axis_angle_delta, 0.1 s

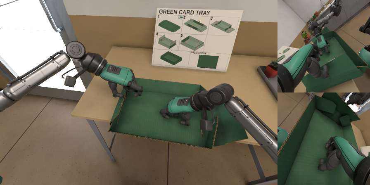R 435 -68 798, -1 -5 -100, 27 96 -5, 25, tips 16 18 107, 17 74 105, 6 43 74, -10 40 66, -22 39 60. L 436 112 918, 1 -24 -97, -1 97 -24, 26, tips 16 -19 106, 16 -75 108, 6 -44 75, -10 -40 66, -21 -39 59. Base. Head 10 40. Camera 139 15 1282, 66 14 -74, 18 -98 -2

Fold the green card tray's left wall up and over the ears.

right position: -0.2 -0.2 -1.6; rotation: -0.88 0.47 0.02 2.4; gripper: 3.3; thumb: 0.0 0.0 0.0; index: -0.2 1.4 0.7; middle: -0.1 0.0 0.0; ring: -0.1 0.0 0.0; little: 0.0 0.0 0.0
left position: 0.2 3.4 2.1; rotation: -0.06 0.98 -0.20 0.4; gripper: 2.7; thumb: 0.1 0.1 0.0; index: 0.0 0.0 0.0; middle: 0.0 0.0 0.0; ring: 0.0 0.0 0.0; little: -0.1 0.0 0.0
base: 0.0 0.0 0.0
head: -0.1 -0.1
